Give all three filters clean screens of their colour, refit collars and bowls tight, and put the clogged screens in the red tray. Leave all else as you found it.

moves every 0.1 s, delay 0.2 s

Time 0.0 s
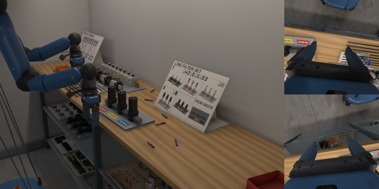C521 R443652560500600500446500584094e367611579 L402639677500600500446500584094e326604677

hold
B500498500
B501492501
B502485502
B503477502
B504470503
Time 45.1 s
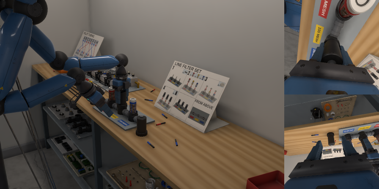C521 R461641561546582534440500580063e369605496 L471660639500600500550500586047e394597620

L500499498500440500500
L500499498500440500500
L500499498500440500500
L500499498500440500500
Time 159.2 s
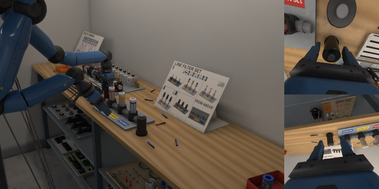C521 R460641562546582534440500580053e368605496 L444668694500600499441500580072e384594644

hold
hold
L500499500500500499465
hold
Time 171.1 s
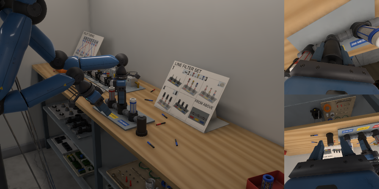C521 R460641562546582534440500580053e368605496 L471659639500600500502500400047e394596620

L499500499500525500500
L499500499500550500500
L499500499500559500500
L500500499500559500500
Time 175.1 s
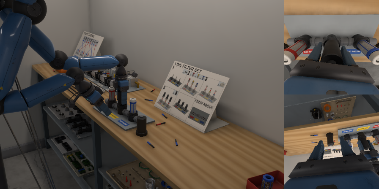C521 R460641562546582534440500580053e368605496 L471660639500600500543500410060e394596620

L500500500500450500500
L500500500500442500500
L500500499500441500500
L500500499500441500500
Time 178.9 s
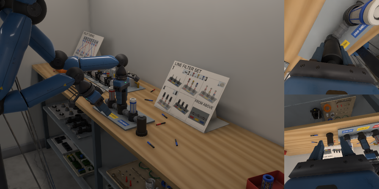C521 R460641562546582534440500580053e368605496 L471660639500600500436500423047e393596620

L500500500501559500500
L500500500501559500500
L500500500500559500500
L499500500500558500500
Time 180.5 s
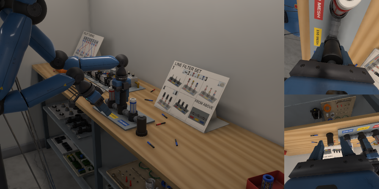C521 R460641562546582534440500580053e368605496 L471661639500600500591500541047e394596620

L499500500500559500500
L499500500500558500500
L499500500500558500500
L499500500500555500513
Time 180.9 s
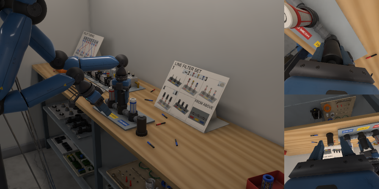C521 R460641562546582534440500580053e368605496 L471661639500600500593500464047e394596620

L499500500500534500500
L499500500500512500500
hold
hold
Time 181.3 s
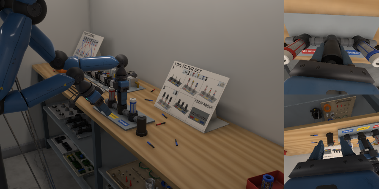C521 R460641562546582534440500580053e368605496 L471661639500600500544500410047e393596620

hold
L501499500500495500500
L501499500500476500500
L500500500500456500500
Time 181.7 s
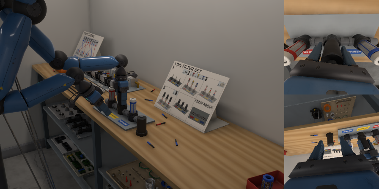C521 R460641562546582534440500580053e368605496 L471661639500600500544500410060e393596620

L500500500500447500500
L500500500500445500500
L500499500500445500500
L500499500500445500500
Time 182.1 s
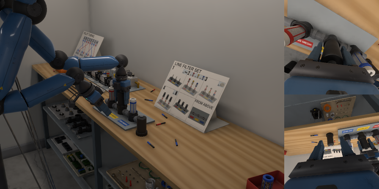C521 R460641562546582534440500580053e368605496 L471661639500600500590500456060e394596620

L500500500500445500500
L500500500500445500500
L500500500500445500500
L500499500500449500477
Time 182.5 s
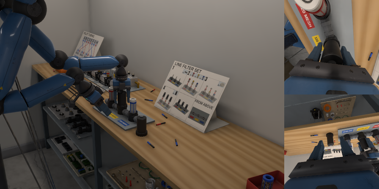C521 R460641562546582534440500580053e368605496 L471661639500600500596500528060e394596620

L500499500500469500500
L500500500500489500500
hold
hold
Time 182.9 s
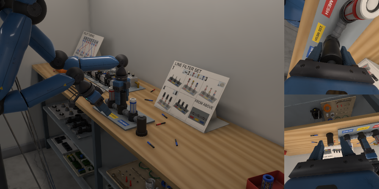C521 R460641562546582534440500580053e368605496 L471661639500600500556500583060e394596620

hold
hold
hold
L500500500500523500500
L500500500500545500500
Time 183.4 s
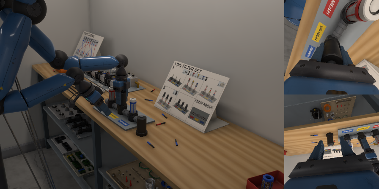C521 R460641562546582534440500580053e368605496 L471661639500600500555500584048e394596620

L500500500500552500500
L500500500500551500500
L500500500500548500500
L499500500500543500500
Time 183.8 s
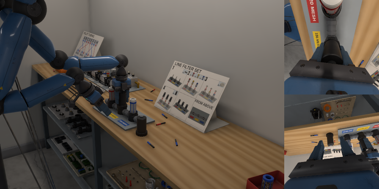C521 R460641562546582534440500580053e368605496 L471661639500600500597500526048e394596620

L499500500500535500500
L499499500500529500500
L499499500500526500500
L499499500500525500500
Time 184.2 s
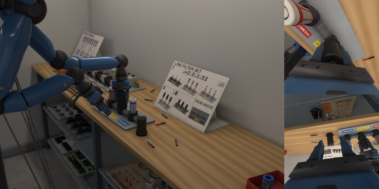C521 R460641562546582534440500580053e368605496 L471661639500600500597500476048e394596620

L499499500500526500500
L499499500500525500500
L499499500500517500500
hold
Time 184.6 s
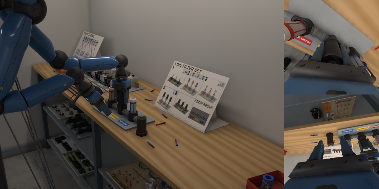C521 R460641562546582534440500580053e368605496 L471661639500600500583500445048e394596620

hold
L499500499500505501520
hold
hold
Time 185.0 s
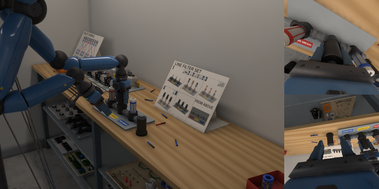C521 R460641562546582534440500580053e368605496 L471661639500600500579500438048e394596620

L499499500
hold
hold
R501500500500500500518 L500497500
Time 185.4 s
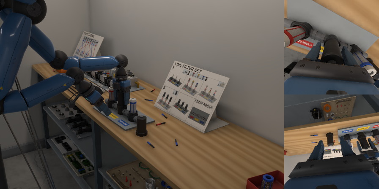C521 R460641562546582534440500580053e368605496 L471661639500600500577501436068e394596620

R504501502499500501500 L500484500
R508502505498500503500 L500469500
R514504508497500505500 L500460500
R518505509495500506500 L499457501499498500503
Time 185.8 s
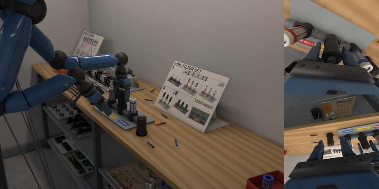C521 R461641563544583533440500580053e371607498 L471654639500600500576501436068e393596620

R521506511494500508500 L494462506499490500500
R523506512494500509500 L488472512500478500500
R524506512494500508500 L480486520500463501500
R523506512494500508500 L473497527499452501500
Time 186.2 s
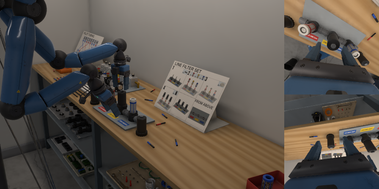C521 R471644567534590526440500580071e387613510 L468637641501600500586500449070e393596621

R523506513494500508500 L470502529500447500500
R523505513494500508500 L470505528500446500500
R523505512494500508500 L470507528500446501500
R523506511494501508500 L471509528500446501500
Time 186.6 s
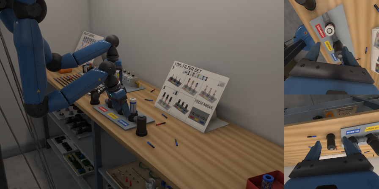C521 R481647573523596517440500580071e404616521 L456637653501600500597500525071e384601625

R523506511494501509500 L472511527500446500500
R523505512494500508500 L472512527500447500500
R521504511495499507500 L471514527500447500500
R518504510495500507500 L472515527500446500500
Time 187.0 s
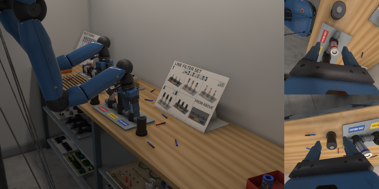C521 R490649578512599509441500580071e417614529 L444642664500600500556500583071e378604627

R515503508496500505500 L472516526500446500500
R512502506497500504500 L473515525500448501500
R508502504498500503500 L478512521500456500500
R506501503499500502500 L483509516500467500500
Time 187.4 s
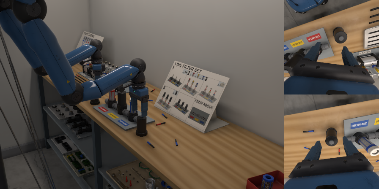C521 R498651582503600502440500580071e430610538 L432648676500600500477500597071e370607629

L490505508500482500500
hold
L500499500
hold
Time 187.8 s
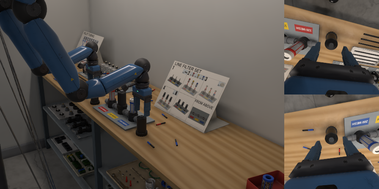C521 R500652583500600500440500580071e434608541 L425652681501600499440501580071e366608630

hold
hold
hold
R500500501
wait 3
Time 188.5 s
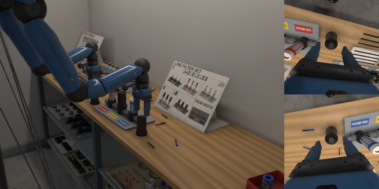C521 R500652584500600500440500580071e434608541 L425652681501600500440501580071e366608630

R500510500 L500510500
R500520500 L500521499
R500525500 L500526499
R500526500 L500526499
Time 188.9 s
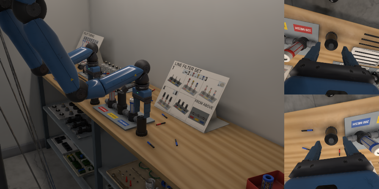C521 R500655584500600500440500580071e434608541 L426655681500600500440501580071e366608630

R500527499 L500527499
R501526499 L500526499
R501522500 L499522499
R500516500 L499517499
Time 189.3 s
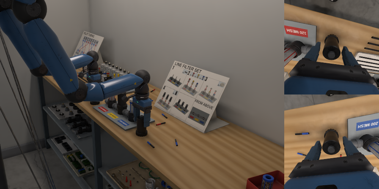C521 R500669583500600500440500580071e433608540 L426668681500600500440501580071e365609629

R499508500 L500509500
L500502500
hold
R500499500500500500466 L500499500500500500466
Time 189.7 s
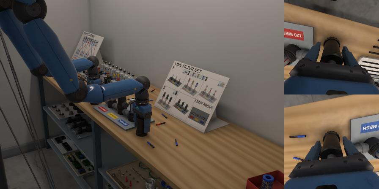C521 R500673583500600500440500580071e433608540 L426673681500600500440501580071e365609629

L500499500
hold
R500500500
hold
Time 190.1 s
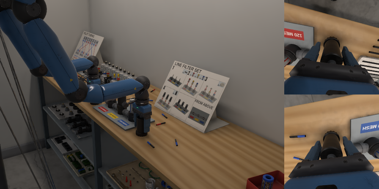C521 R500673583500600500440500580070e433608540 L426673681500600500440501580066e365609629

hold
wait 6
L500500499
hold
hold
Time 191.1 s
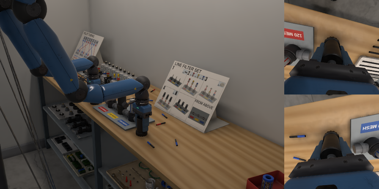C521 R500673584500600500440500580048e433608540 L426673681500600500440500580047e365609629

hold
R500484500500499500500 L500486499
R499468502500494500500 L501471499500496500500
R497462507500477500500 L505464496500482500500
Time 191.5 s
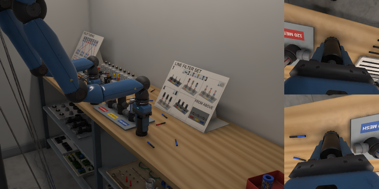C521 R500672583500600500440500580048e433608540 L426672680500600500440500580047e365609629

R495464512500459500500 L510463492500467500500
R495467516500449500500 L513466491500457500500
R494471517500446500500 L515470490499452500500
R494473517500446500500 L516471489499450500500
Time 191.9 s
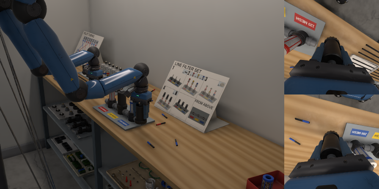C521 R499656587500600500411500546048e433608541 L429657678501600500416500554047e366609629

R494473517500445500500 L516471489500450500500
R494473517500445499500 L515472489500450499500
R494473517500445498500 L516472489500450497500
R494474518501445496500 L517473489501450494500
